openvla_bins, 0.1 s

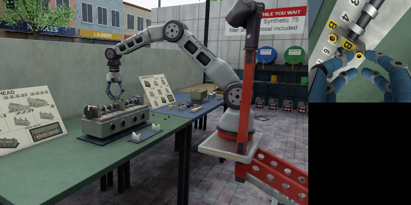R -230 -34 1355, -1 96 27, -100 1 -8, 18, tips 18 -17 146, 18 17 146, -18 10 144, -18 -11 145. Base. Camera 441, 2 -98 -20

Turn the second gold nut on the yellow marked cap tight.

125 128 127 128 85 119 39 128 128 128 128 128 128 128 129 128 128 127 128 128 128 128
